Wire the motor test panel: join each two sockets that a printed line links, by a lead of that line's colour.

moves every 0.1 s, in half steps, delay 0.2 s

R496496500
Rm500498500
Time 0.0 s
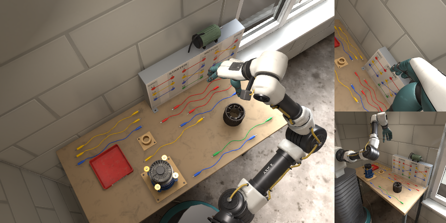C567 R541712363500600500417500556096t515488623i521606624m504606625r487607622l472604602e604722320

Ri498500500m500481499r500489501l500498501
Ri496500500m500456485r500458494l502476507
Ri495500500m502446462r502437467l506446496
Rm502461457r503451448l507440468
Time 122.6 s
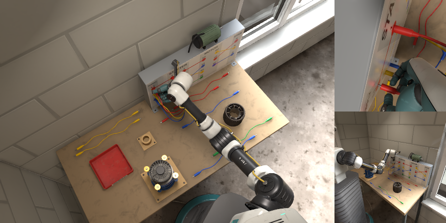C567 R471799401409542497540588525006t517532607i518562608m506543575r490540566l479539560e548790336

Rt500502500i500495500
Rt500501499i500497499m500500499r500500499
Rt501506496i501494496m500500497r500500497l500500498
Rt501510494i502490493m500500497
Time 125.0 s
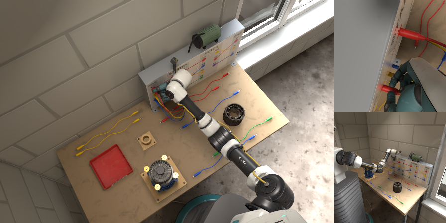C567 R471799404410542496540588524000t515537605i519556608m506545563r490543556l478542551e546787337

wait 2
Rt503514492i503485491
R498496499t499500500i500499500
Rt500498500i500502500
Rt500496500i499504500
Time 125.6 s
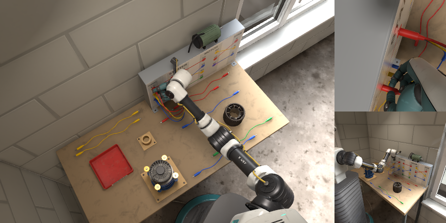C567 R471799404410543496541588524000t515536605i519556608m506545563r490543556l478542551e546788337

Rt501492500i499509499m500499503r500499502l500499501
Rt502491500i499509499m500499507r500497503l501497503
Rt502496501i499505500m500498507r500498506l500499504
Rt502500500i500501500m500500506r500499504l500499503
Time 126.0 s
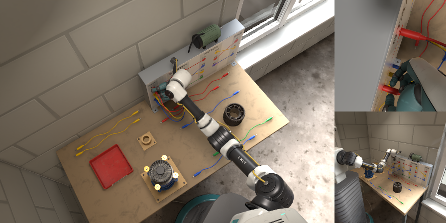C567 R470799404410542496540588524010t515529606i518564608m506544565r490542557l478541551e546787337

R503496495t501502500i500499500m500500504l500501504
R503496495m500501503r500500502l501499504
R501496494m500500502r500500502l501499504
Rr500500502
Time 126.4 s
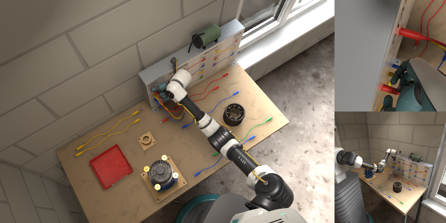C567 R470799404410542496540588524012t517528606i517566608m506543572r490540562l478540557e546788337

Rr500500502
Rm500500501r500500502
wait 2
R507494495
R513492491m500501501
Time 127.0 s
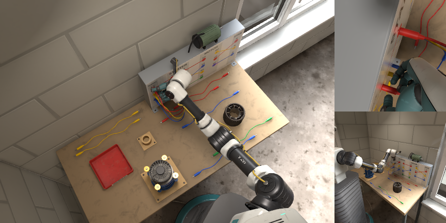C567 R471799403410542496540588524011t517528606i517566608m506543574r490540566l479539560e546788337

R527488487
R539484481
R547476474502500501500
R551472465504498502500
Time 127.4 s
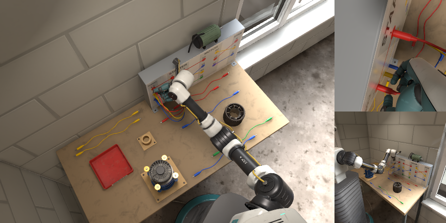C567 R474798402410542496540588524012t517528606i517566608m506544575r490540566l479539560e549789337

R550466454507496504500m500500499
R548462441512492504500
R540462429519488503500
R532466418525482504500
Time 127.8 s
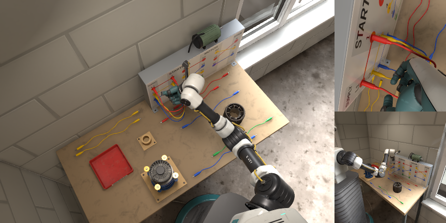C567 R484793395409541496539588528012t517528606i517566608m506544574r490540566l479539560e563793338

R524476416533476501500
R519486418537472498500
R514492427537474498500
R511496438532476498500
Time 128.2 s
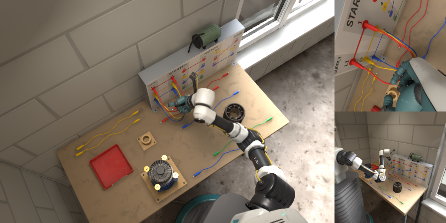C567 R491787379409541492533581549012t517528606i517566608m506544574r490540566l479539560e579797337

R505498455523482498500
R501498471514488498500
R498498486506494501500
R498498495
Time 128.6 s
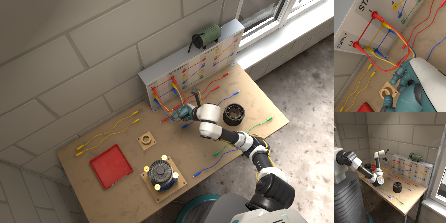C567 R493787367411544488525568569012t517528606i517566608m506544574r490540566l479539560e585802331

R499498497500500500500
hold
hold
B496500500
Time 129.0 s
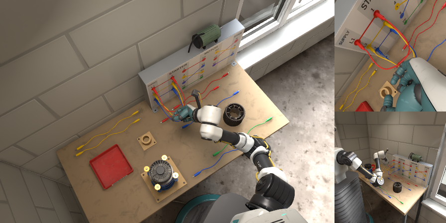C567 R493787367411544487523567570012t517528606i517566608m506544574r490540566l479539560e586803330

B486502500
B471504501
B457506501
B447507501
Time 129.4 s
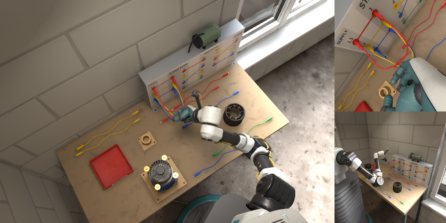C567 R495788365412545487524567570012t517528606i517566608m506544574r490540566l479539560e587803329

B442508501
B443508501
B449507501
B459505500
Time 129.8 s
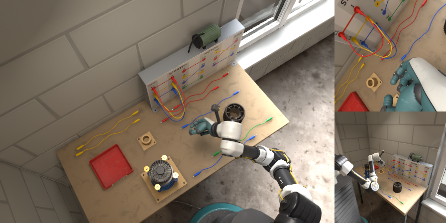C567 R514787348411544487523567571012t517528606i517566608m506544574r490540566l479539560e604802315

B472504500
B487502500
hold
hold
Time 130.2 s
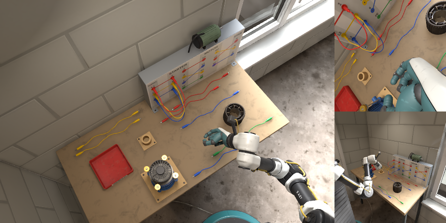C567 R526787338411544487523567571012t517528606i517566608m506544574r490540566l479539560e616803303

hold
hold
hold
hold
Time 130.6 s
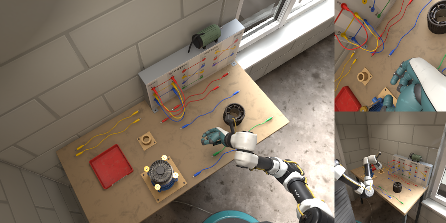C567 R524788339412545487523567570012t517528606i517566608m506544574r490540566l479539560e617803302

hold
hold
hold
R501506498504496497500
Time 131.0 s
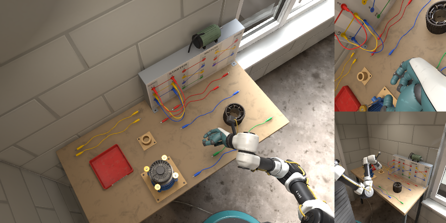C567 R525787338411544487523567570012t517528606i517566608m506544574r490540566l479539560e618803302

R507516499509490496500
R516534504518484491500
R524550505525476486500
R531566509531468482500
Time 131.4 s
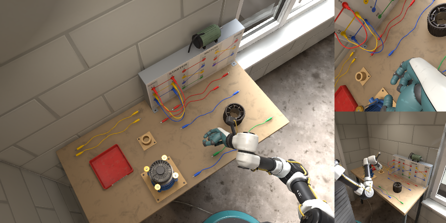C567 R526790339413547485521564574012t517528606i517566608m506544574r490540566l479539560e620802303

R536574509536464482500
R542582510538462483500
R546586510538460483500
R549588509537460485500
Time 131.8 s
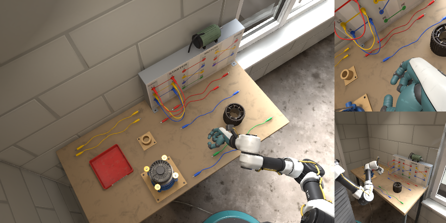C567 R534805341424561478509543590012t517528606i517566608m506544574r490540566l479539560e635799302

R552590508537460485500
R553590506534462486500
R546588505533464488500
R535584502528468489500
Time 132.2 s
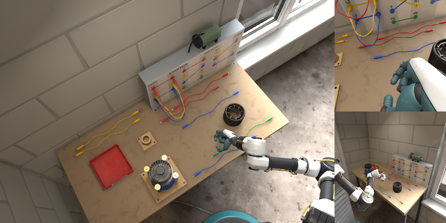C567 R545824343438575476485519597012t517528606i517566608m506544574r490540566l479539560e653789300

R524576496522476491500
R508562493516486495500
R498548490
R492530489504498500500
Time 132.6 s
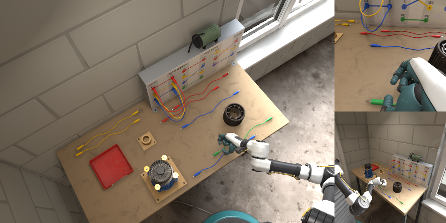C567 R553841343449583479466503594012t517528606i517566608m506544574r490540566l479539560e657792293

R493520492
hold
hold
hold
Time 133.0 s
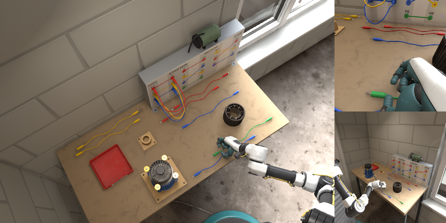C567 R552848342449584481465500594012t517528606i517566608m506544574r490540566l479539560e654800285

hold
hold
R496498498
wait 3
R495502497
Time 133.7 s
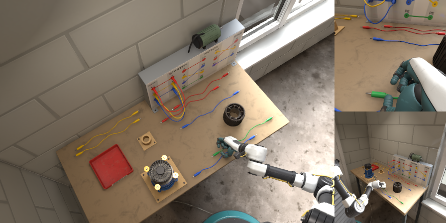C567 R552848342449584481465500594012t517528606i517566608m506544574r490540566l479539560e653801285

R489506495
R483512489
R479518487
R481524488
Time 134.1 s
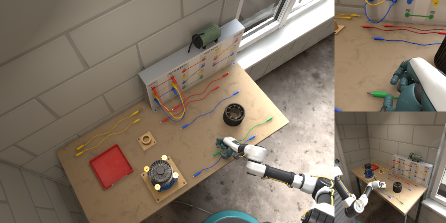C567 R550849341449584481465500594012t517528606i517566608m506544574r490540566l479539560e652803283

R485526490
R489518495
R495512497
hold
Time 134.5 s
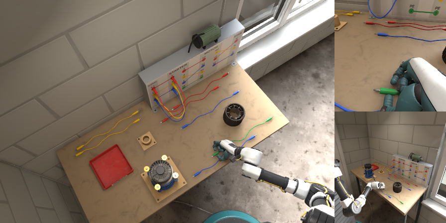C567 R547854339449584481465500594012t517528606i517566608m506544574r490540566l479539560e646809278

hold
Rt500500501l500501500
hold
hold
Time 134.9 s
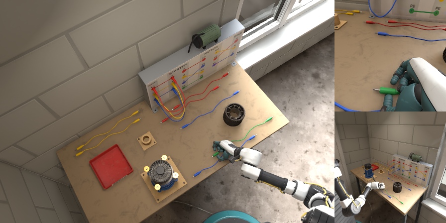C567 R547855339449584482465499594012t518528606i517566608m506544574r490540566l479539559e645810277

hold
Rt500505500i501495500
hold
Ri501495500
Ri500495500
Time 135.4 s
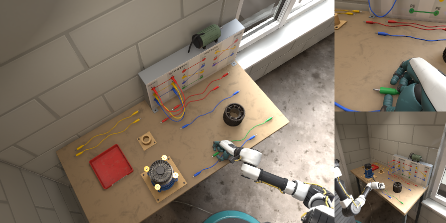C567 R547855339450584482465499594010t518529607i518565608m506544574r490540566l479539559e645810277

Ri500495500
Rt499502500i500495500
Rt499498500i500497500
Rt500504498i501496498r500500499
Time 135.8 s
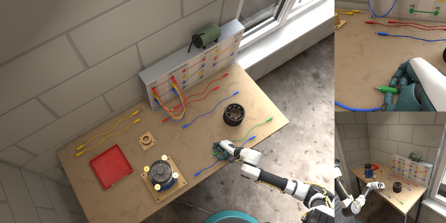C567 R547855339450584482465499594003t518533607i518558608m506544574r490540566l479539559e645810277

Rt501509495i502492495m500500497r500500497l500500497
Rt501513494i502489493
R496500498m500500497r500500497
R499490497497502501500i502489494m500500497r500500497l501501498
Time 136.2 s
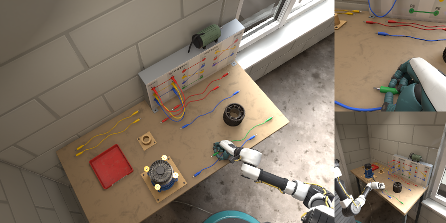C567 R547855339450584482465499594001t518534606i519556607m506544573r490540565l479539559e645810277

R499470502501506503500m500500497l501501498
R502448510504514504500t501512494m500500497r500500497l501501498
R504428522510524507500t500508496i501491496m500500497l500500498
R508412533513534509500t500505497i501494497m500500497r500501497l500500498
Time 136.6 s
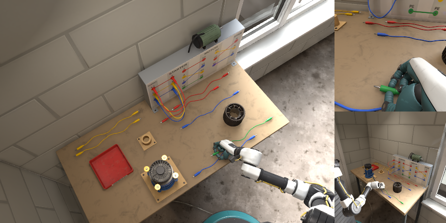C567 R547853340449584482466499594000t518535606i519556608m506544569r490540561l479540555e646809278

R508402542518542509500t500506497m500500497l500500498
R510398547521548511500t500507496i501493496m500500497r500501498l500501498
R510398547522552513500t500509495i501492495m500501498r500501499
R508398547521552515500t500510495i501491495l500501499
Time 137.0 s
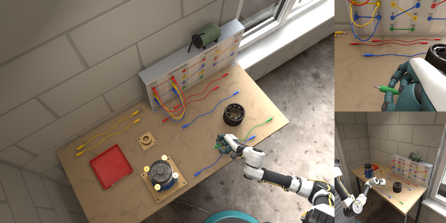C567 R549836347443582501487490599001t518534607i519556608m506544565r490541558l479541553e649806281

R504396540520552514500t501511494i502490494r499501499
R501394534518552518500t501512493i502489493r499501499
R500394527517552520500r500501499
R496394521513550522500t501512494
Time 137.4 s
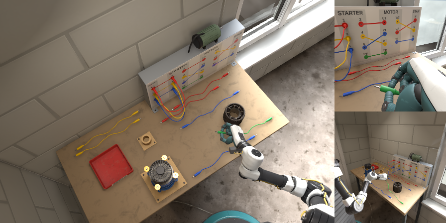C567 R551815358441573534524476594001t518535606i519555608m506545563r490542557l478542551e641810281

R495390518514550525500r500501500
R495388515514550525500
R495396515513548522500
R494406513512542521500
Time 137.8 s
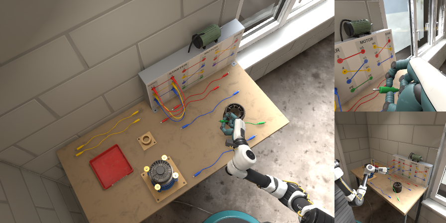C567 R551793364448559561559474576000t516535606i525554607m506545563r490543556l478542551e618816280

R496424509510532516500t504510495i496491495
R497446505507522513500t504507497i495494497
R499468502504514506500t504505497i494496497
hold
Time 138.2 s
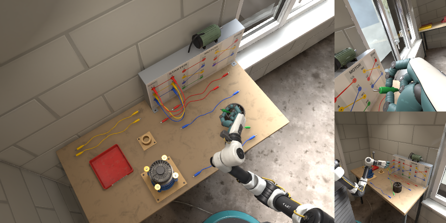C567 R551774367460547579582479553000t516535606i526554607m506545563r490543556l478542551e594814283

Ri499495497
Ri501496498
hold
hold
